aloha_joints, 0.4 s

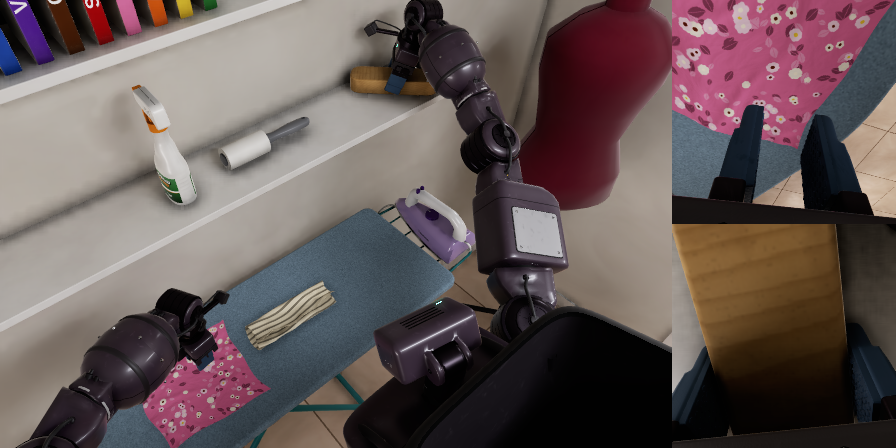R joints 121 65 -68 29 -81 106 -48, 771 -481 1324, 23 23 -94, 70 -71 0, 70. L joints 114 79 -96 118 -79 75 -21, 581 242 1032, 1 0 -100, -99 -17 -1, 28. Torso joints 178. Camera -24 328 1984, 55 -42 -72, -63 -78 -2
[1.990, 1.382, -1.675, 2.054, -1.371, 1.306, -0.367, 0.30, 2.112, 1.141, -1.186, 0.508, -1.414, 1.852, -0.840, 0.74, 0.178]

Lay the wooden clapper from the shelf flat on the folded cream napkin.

[1.989, 1.381, -1.675, 2.053, -1.371, 1.305, -0.368, 0.30, 2.101, 1.281, -1.140, 0.817, -1.347, 1.892, -0.677, 0.64, 0.179]
